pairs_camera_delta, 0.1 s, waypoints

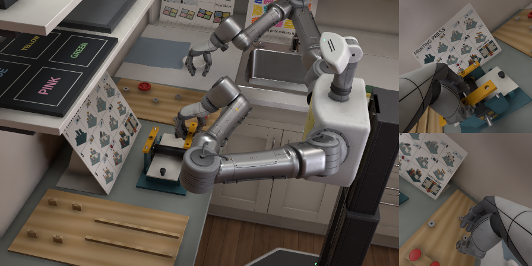R -3 -244 2031, -5 80 60, -98 -16 12, 28, tips 15 29 134, 24 72 136, 7 72 135, -11 73 131. L -33 1 1758, -6 80 59, 98 16 -12, 16, tips 16 -33 134, 25 -65 135, 7 -65 135, -11 -65 131. Base. Camera 1235, 6 -80 -60

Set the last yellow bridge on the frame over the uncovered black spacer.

R: position x=+0 y=+0 z=+0 rotation rx=+0.1 ry=-0.8 rz=-0.5 grip=+1 thumb thumb_x=+0 thumb_y=+0 thumb_z=+0 index index_x=+0 index_y=-1 index_z=-1 middle middle_x=+0 middle_y=-1 middle_z=-1 ring ring_x=+0 ring_y=+0 ring_z=+0 | L: position x=+4 y=+5 z=+13 rotation rx=+0.3 ry=+0.3 rz=-0.2 grip=-14 thumb thumb_x=+1 thumb_y=-27 thumb_z=-10 index index_x=-2 index_y=+14 index_z=-5 middle middle_x=-1 middle_y=+8 middle_z=-3 ring ring_x=-1 ring_y=+4 ring_z=-2 | base forward=-1 left=+0 turn_left=+0.0
